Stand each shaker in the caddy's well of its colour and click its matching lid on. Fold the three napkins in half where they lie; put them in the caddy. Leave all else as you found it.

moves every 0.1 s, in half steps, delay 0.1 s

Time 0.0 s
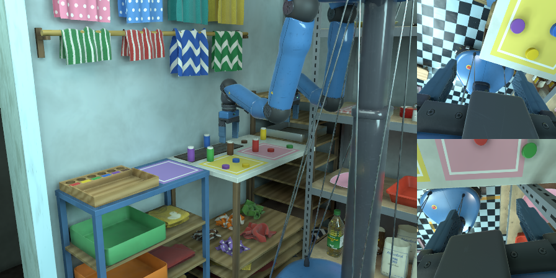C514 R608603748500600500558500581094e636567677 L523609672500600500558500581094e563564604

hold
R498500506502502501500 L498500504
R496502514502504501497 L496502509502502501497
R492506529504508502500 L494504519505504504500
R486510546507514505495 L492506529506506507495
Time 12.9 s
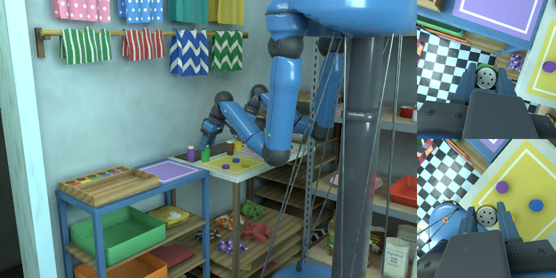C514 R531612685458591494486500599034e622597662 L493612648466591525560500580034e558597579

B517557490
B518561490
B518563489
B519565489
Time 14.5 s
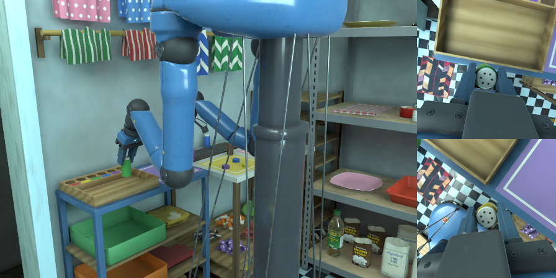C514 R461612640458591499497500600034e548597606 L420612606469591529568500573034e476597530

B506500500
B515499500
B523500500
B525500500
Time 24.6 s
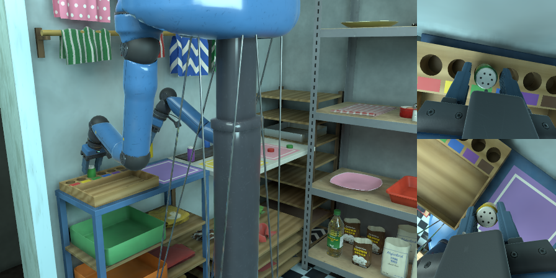C514 R433612667458591499497500600034e519597633 L374634649470591529569499573048e438595567

L513460486
L516450472
L514444454500502500500
L508450442504508502505
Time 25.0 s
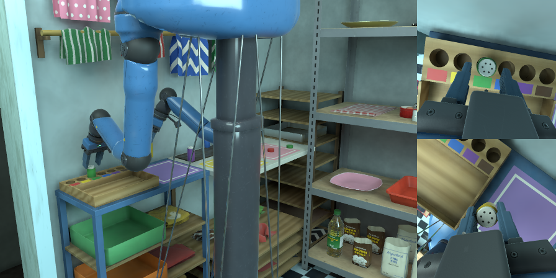C514 R433612667458591499497500600034e519597633 L377626645470591530569500573048e439596565

L503464443510516507500
L498472438514522508504
L496472429514524508500
R496498498 L497470420512522507500
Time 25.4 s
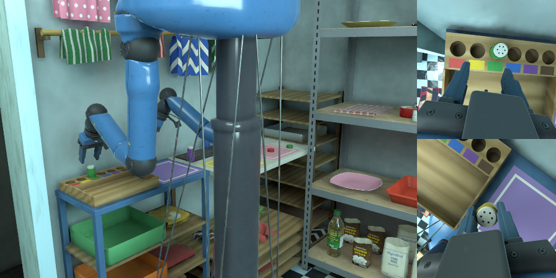C514 R433612667458591499497500600034e519597633 L378617632470587539577498564053e446597555

R489498495 L498468419512522507500
R479500489500498500500 L496468418513522510504
R465500480500494500500 L495468417513522510500
R448498473500492500500 L496468418512522507506
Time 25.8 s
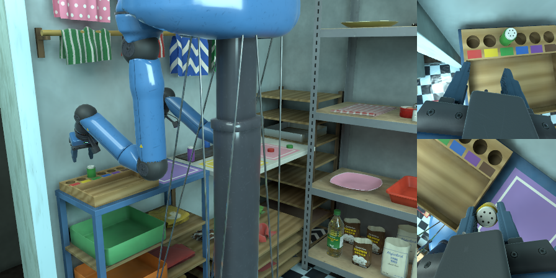C514 R430612665458591498496500600034e517597633 L377610614473580553587497550052e456597547

R433496469500492500500 L496468418512520507500
R426498466500492500500 L498472425510518507507
R423496462499490502500 L498478438508516506500
R423496462499490502500 L498484455507512505500
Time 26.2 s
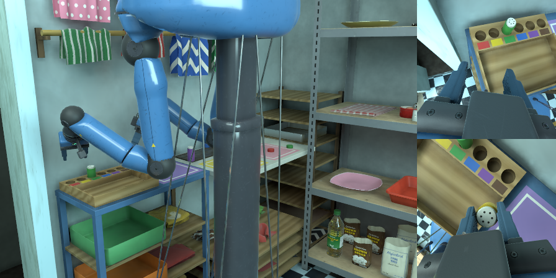C514 R416612659458591496490500600034e507596636 L377602596477573564594499535060e461597550

R425496463500490500500 L499490473504508502500
R425496463500492500500 L499496487
R423496462499492502500
R425496463499490502500
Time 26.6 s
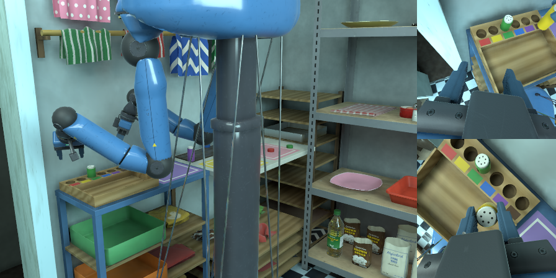C514 R399611650459591493483500599034e493592637 L377600589480570568596500529060e459597552

R426496464500490500500
R426498464500490500500
R425498463499488502500
R428512471501490503500
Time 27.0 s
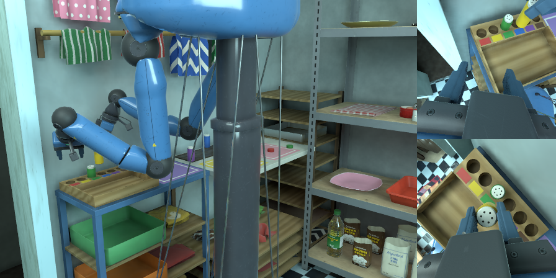C514 R382611642460591490476500597034e480586637 L377600589480571568596500529060e459597552

R439536484
R454550495
R470550504
R483538508
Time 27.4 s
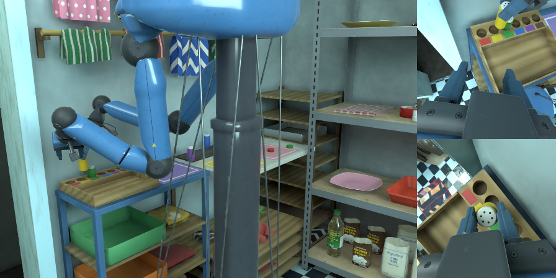C514 R368618637460591488471500596034e470580636 L377600589480571568596500529060e459597552

R492526508 L500498500
R496514505
hold
hold
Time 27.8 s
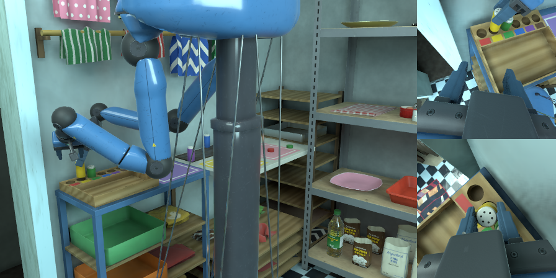C514 R365624638459591488471500596034e469579636 L376600589480571568596500529060e459597552

hold
R502502501
R502504501
R502510501
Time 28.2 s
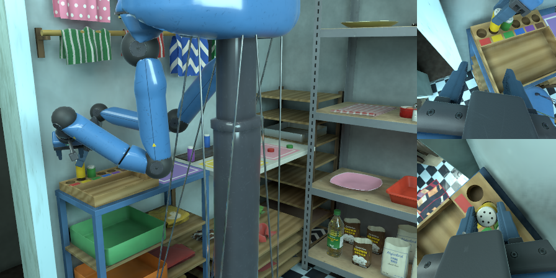C514 R366624638459591488472499596034e469579636 L376600589480571568596500529060e458597552

R500514500
R500514500
R500514500
R502516501
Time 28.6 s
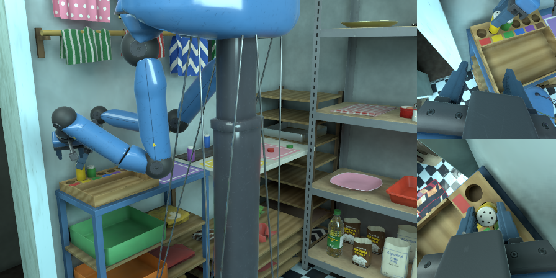C514 R365627638459591488472499596034e469579636 L376600589480571568596500529060e458597552

R502514501
R500514500
R500516500
R501514498
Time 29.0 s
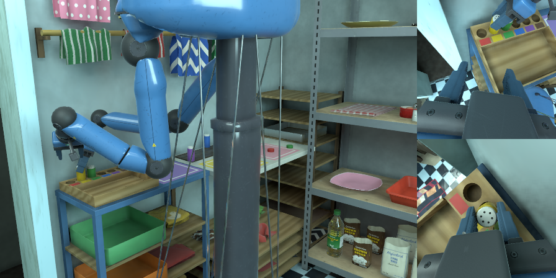C514 R366631639459591488471500596034e469579636 L376600589480571568596500529060e458597552

R500512500
R500510500
R500506500
hold
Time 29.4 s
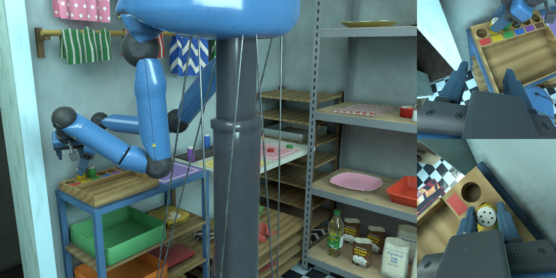C514 R366634638459591488472500596034e469579636 L377600589480571568596500529060e459597552

hold
R500502500500500500514
R502502501500500500512
hold
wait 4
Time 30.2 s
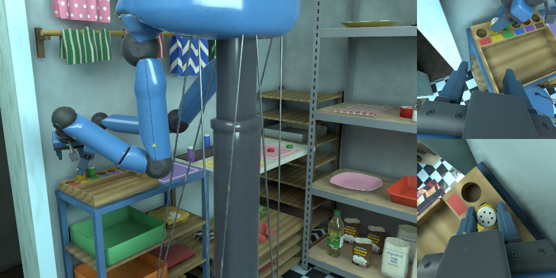C514 R366634638459590488472500596035e469579636 L377600589480571568596500529060e459597552

hold
R500494500
R503486499
R508472501
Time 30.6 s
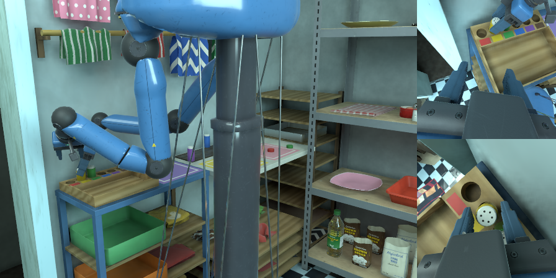C514 R366633639459590488472499596046e469579636 L376600589480571568596500529060e459597552

R514456504
R524444510498502499500
R540440518498504499500
R560452528501508498505
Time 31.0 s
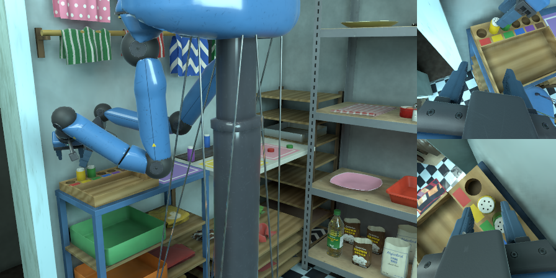C514 R370623640459590488473500596046e472581637 L376600589480570568596499529060e458597552

R576474540501514498500
R587490546500518500504
R589494545500518500500
R589494545498518499505
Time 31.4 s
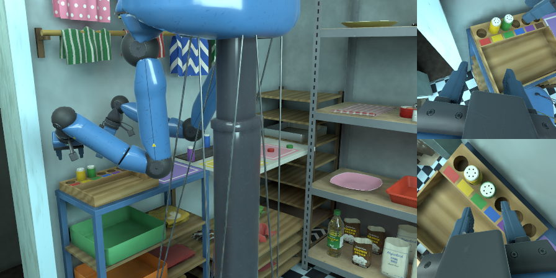C514 R387617649458590493483500599051e484588638 L376600589480570568596499529060e458597552

R590496548498518499500
R590496550501516498503
R588496549501516498500
R585498550500516500500
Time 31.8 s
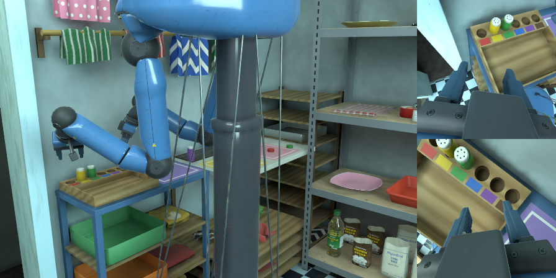C514 R407616660458591498496500600053e500594637 L376600589480570568596499529060e458597552

R586500553500516500500
R585502556501518498503
R583504560501524498500
R583506564501530498500
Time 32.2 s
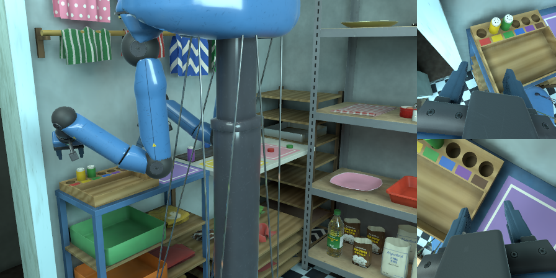C514 R426616672458591504510500600056e513596635 L377600589480570568596500529060e458597552

R582506566501530498500
R580506567500528500500
R578508567500526500500
R578508567501526498503
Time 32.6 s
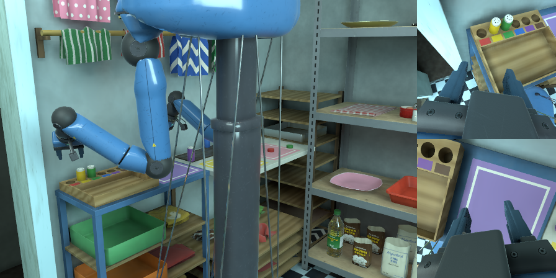C514 R444617686459591513531501595056e521597631 L377600589480570568596500529060e458597552

R580508567501526498500
R580508567501526498504
R578508567501526498500
R578508567501526498500
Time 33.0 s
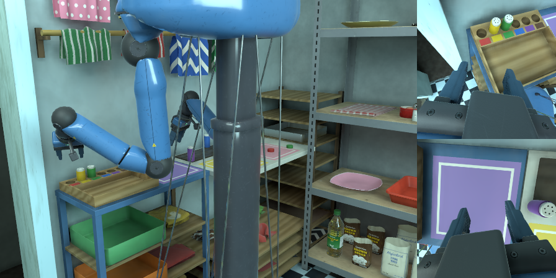C514 R461618701463591520549500587060e524597629 L377600589480570568596500529060e458597552

R580508567500526500500
R573506562500524500500
R559506550501520498500
R543504536501516498504
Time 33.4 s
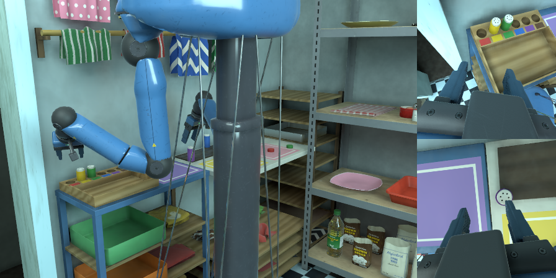C514 R478619714467591526564501577060e523597630 L377600589480570568596500529060e458597552

R527502523503510499500
R514502513
hold
R502500501500502500504
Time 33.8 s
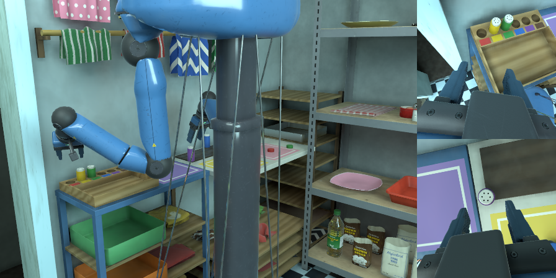C514 R483620719469591529568500573062e523597631 L377600589480571568596500529060e459597552

R500498500500502500497
hold
hold
R500500500
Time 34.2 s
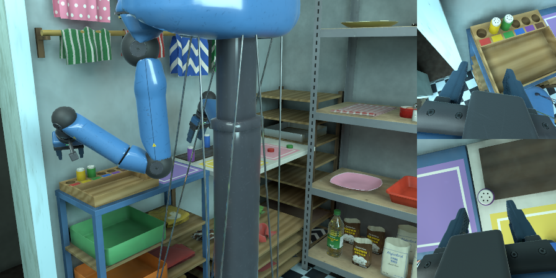C514 R483620719469591529569500572061e523597631 L377600589480571568596500529060e458597552

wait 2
R499504502
R497510503
R493518506
R489528510
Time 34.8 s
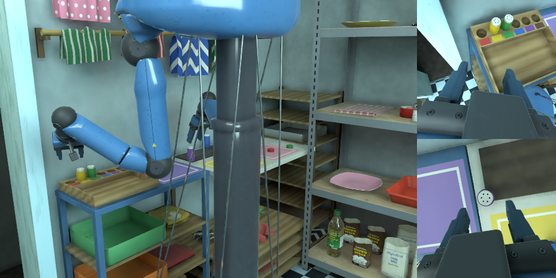C514 R482621719469591529569500572061e523597631 L377600589480571568596500529060e459597552

R485538515
R482544516500498500500
R483538514
R488530512500500500500
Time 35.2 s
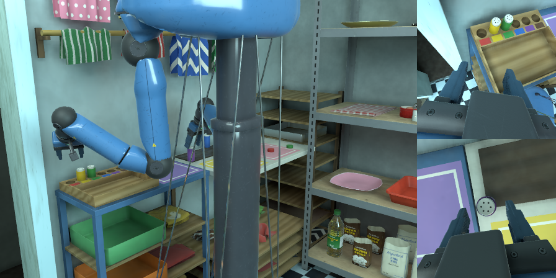C514 R479629722469591529568500573061e522597632 L377600589480571568596500529060e459597552

R492520508
R495510502
R497504501
hold
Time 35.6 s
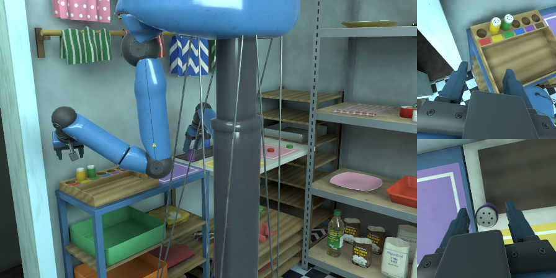C514 R477634724470591529568500573061e522597634 L377600589480571568596500529060e459597552

hold
R501500498500500500460
R501500498500500500460
R500498500500500500460
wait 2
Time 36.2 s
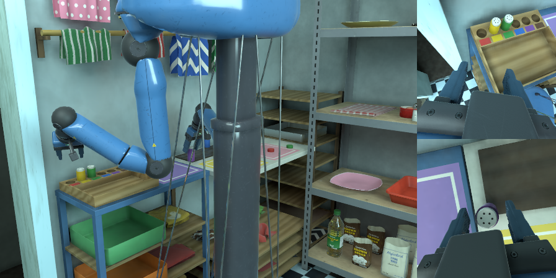C514 R477634724469591529568500573054e522597634 L377600589480571568596500529060e459597552

R500500500500500500460
R500500500500500500464
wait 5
R500492500
R500480500
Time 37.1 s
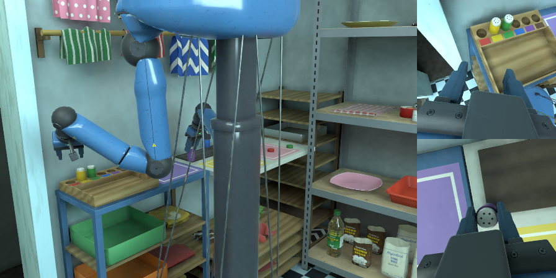C514 R477634724470591529568500573035e522597634 L377600589480571568596500529060e459597552

R500462500
R501444498
R494424493
R482416486500498500500
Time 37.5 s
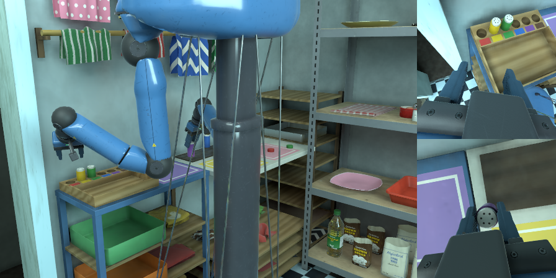C514 R477626724470591529568500573035e521597635 L377600589480571568596500529060e459597552

R464440467500490500500
R445468450500480500500
R433486438498476499500
R427492433499476502500
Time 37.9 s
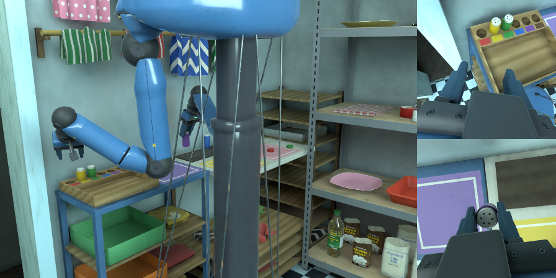C514 R470613717468591527563499578035e520597637 L377600589480571568596500529060e459597552

R425496431499476502500
R426496429499476502500
R425496431499476502500
R423498432500474500500
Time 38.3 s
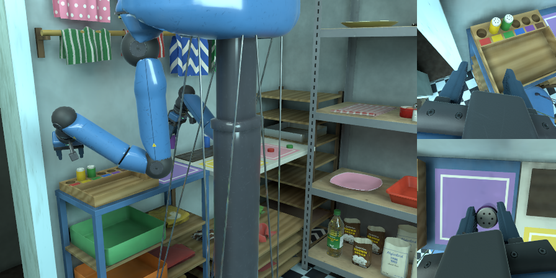C514 R453612702463591520548500588035e519597635 L377600589480571568596500529060e458597552

R422498433498472499500
R420498437497470501500
R421498442499468502500
R421498446499468502500
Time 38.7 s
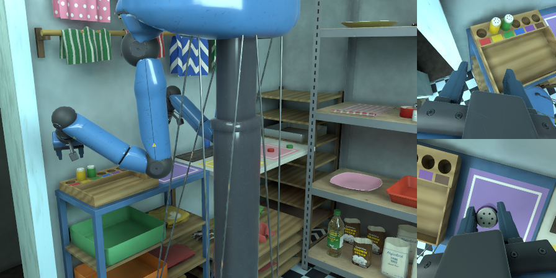C514 R436611687460591512528500596035e515597637 L377600589480571568596500529060e459597552

R420498448499466502500
R419498452500466500500
R420500452500466500500
R424500454499466502500
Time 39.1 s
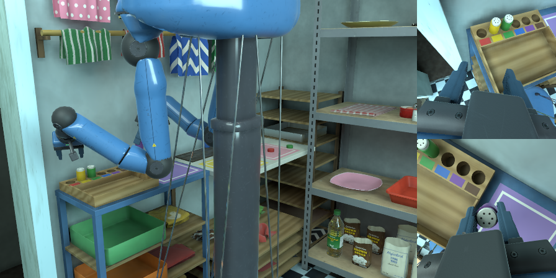C514 R418611675458591502503500600035e505595640 L377600589480571568596500529060e459597552

R429498458499468502500
R433500462500468500500
R438518473500476500500
R444536484499486502500
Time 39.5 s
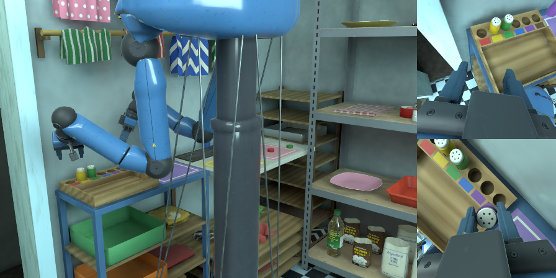C514 R402612666459591491478500598035e493591643 L377600589480571568596500529060e459597552

R456546496499494502500
R469548506
R483538508
R491522507
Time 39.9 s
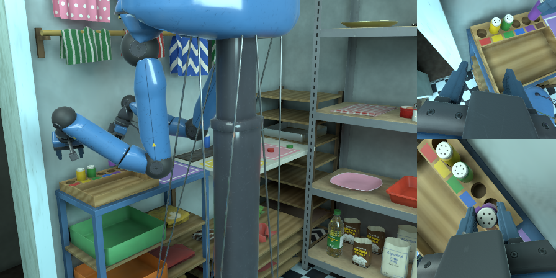C514 R392621664460591488471500596035e487589644 L376600589480571568596500529060e459597552

hold
hold
hold
R500500500
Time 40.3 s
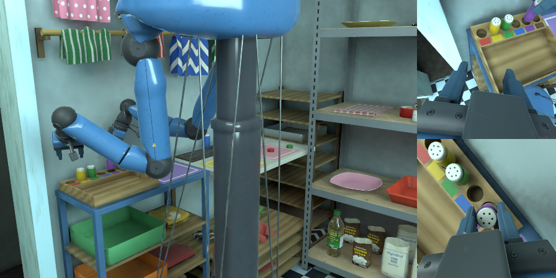C514 R390624665460591488472500596035e487589644 L376600589480571568596500529060e459597552

hold
R500502500
R501504498
R501510498
R501514498
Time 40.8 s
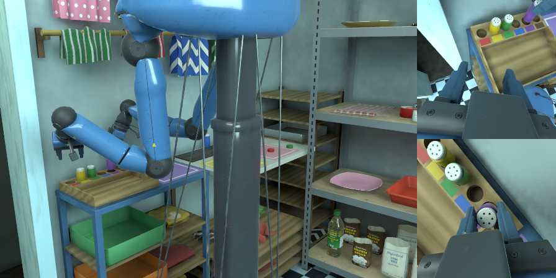C514 R390625665460591488472500596035e487589644 L376600589480571568596500529060e458597552

R500514500
R500514500
R500514500
R500514500
